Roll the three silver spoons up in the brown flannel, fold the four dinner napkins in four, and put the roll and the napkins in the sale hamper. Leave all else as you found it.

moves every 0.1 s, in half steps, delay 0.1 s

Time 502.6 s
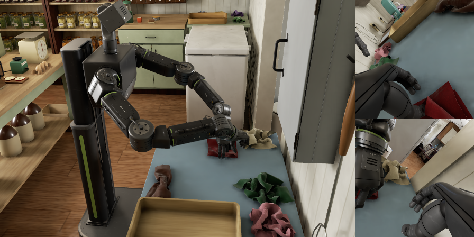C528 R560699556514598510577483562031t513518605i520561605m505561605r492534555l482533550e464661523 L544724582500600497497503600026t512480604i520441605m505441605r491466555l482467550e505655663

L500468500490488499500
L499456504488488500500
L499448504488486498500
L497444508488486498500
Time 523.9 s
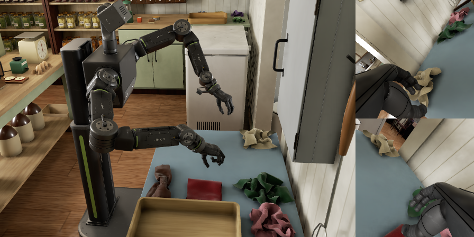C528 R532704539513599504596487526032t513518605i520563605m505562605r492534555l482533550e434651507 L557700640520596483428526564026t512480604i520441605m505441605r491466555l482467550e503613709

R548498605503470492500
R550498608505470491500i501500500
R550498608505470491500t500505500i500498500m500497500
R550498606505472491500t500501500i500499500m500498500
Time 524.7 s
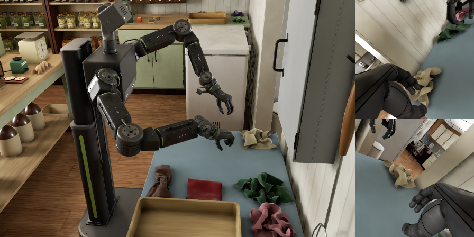C528 R548704570519597512582478552028t513520604i520561605m505560605r491534555l482533550e454661518 L557700640520596483427526564026t512480604i520441605m505441605r491466555l482467550e503613709

R529498567501484496500t500501500i500499500
R523498551502488498500t500501500i500499500
R513498535
R506498517
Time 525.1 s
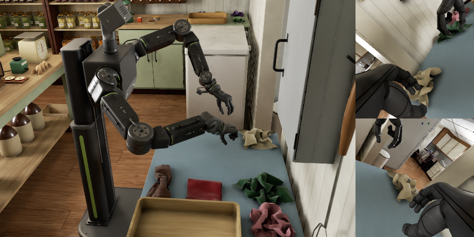C528 R553704581519597515577475559028t512519604i520560605m505560605r491534555l482533550e462664524 L557700640520596483427526564026t512480604i520441605m505441605r491466555l482467550e503613709

hold
hold
hold
R498502500 L498504500
R498516500e504512499 L498516500e502520498
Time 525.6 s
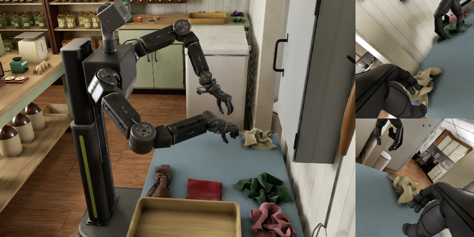C528 R554704583519597516576475560028t512519604i520560605m505560605r491534555l482533550e464665525 L557700640520596483428526564026t512480604i520441605m505441605r491466555l482467550e503613709

R498536500e504530499 L498534500e502538498
R498554500e502548500 L498554502e502556500
R498564500e502560502 L498564502e504568499
R498566502e503564504 L498566502e504570499
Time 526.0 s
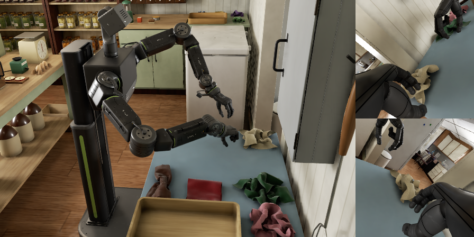C528 R554710583519597516576475560028t512519604i520560605m505560605r491534555l482533550e464668525 L557706640520596483428526564026t512480604i520441605m505441605r491466555l482467550e504617709

R498558502e502560502 L498558500e502562498
R498540502e502550500 L498542500e499546496
L498522500e499530496
hold
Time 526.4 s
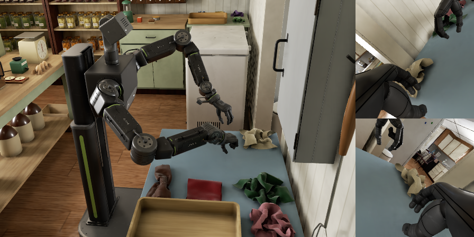C528 R554718583519597516576475560028t512519604i520560605m505560605r491534555l482533550e464677525 L557714640520596483428526564026t512480604i520441605m505441605r491466555l482467550e504626709

hold
hold
hold
R507500505502498498500 L506500499502508500500
R515496510501494496500 L516500498502518502500
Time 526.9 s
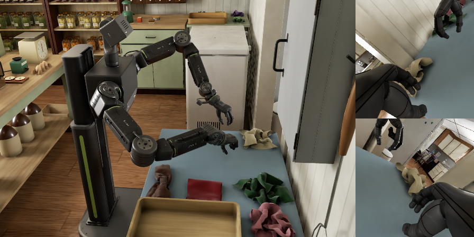C528 R554719583519597516576475560028t512519604i520560605m505560605r491534555l482533550e464679525 L557715640520596483427526564026t512480604i520441605m505441605r491466555l482467550e503628709

R524494517503490494500 L526500497502528502500t500499500m500501500
R533492522505488493500 L536500495502536502500
R540492527505486493500 L540500495504542501500
R544492529507484493500 L544500494504546503500t500501500
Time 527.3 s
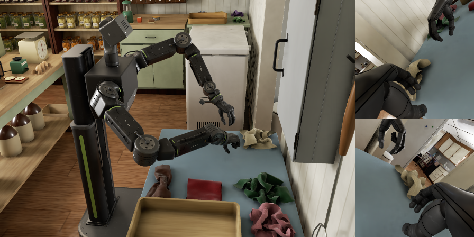C528 R557718585521596518573472563028t512519604i520560605m505560605r491534555l482533550e466679527 L560715639517597482435525572026t512480604i520441605m505442605r491466555l482467550e504631710

R546492530507484491500i500499500m500499500 L546500496506546503500t500500501i500501500
R546492530507484491500 L546500496504546503500
R544492529507484491500 L542502495504542501500t500499500
R540494529507484493500t500501500 L538502495504538501500
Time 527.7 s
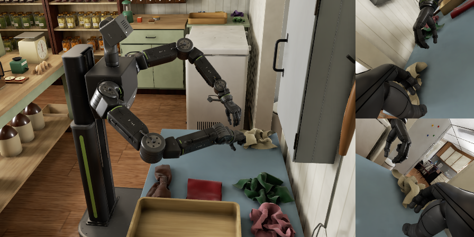C528 R565717589523595524566467568027t512519604i520559605m505559605r491534555l482533550e472681534 L567715638510598481454521586025t512480605i520442605m505442605r491466555l482467550e506639709

R536496526505486493500 L532502496504532501500
R531498524505488493500 L528500494502526502500
R527500523505490493500 L522502495502520502500
R523502521505490495500 L519502493502516500500
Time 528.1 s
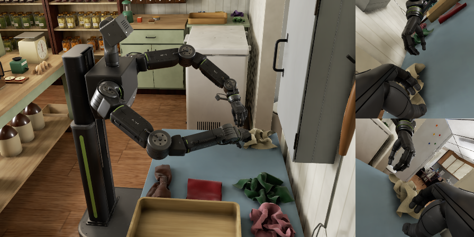C528 R571717593524593529559463572026t512520605i520559605m505559605r491534555l482533550e477682541 L573716637506598482471519594024t512479604i520442605m505442605r491466555l482467550e509646703

R521502521505490495500 L517502494502512500500
R521504519504490497500 L515502494502512500500
R518506518503492496500 L511502494
R514508516504494497500 L509502495500508500500
